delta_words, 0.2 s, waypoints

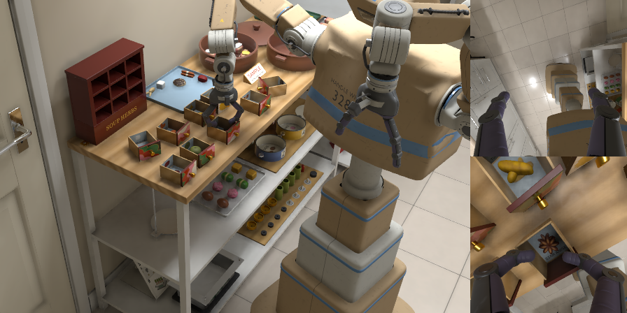R -2 1117 1569, -1 100 0, 94 1 34, 39, tips 0 -28 130, 0 28 130. L 308 740 982, 0 100 0, -69 0 72, 126, tips 0 75 146, 0 -74 147. Base. Camera 1158, 2 62 78, 100 -4 0

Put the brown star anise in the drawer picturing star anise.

R left 1 up 10 open 2t500500501i500501500 L right 0 tipaway 0 B500500500
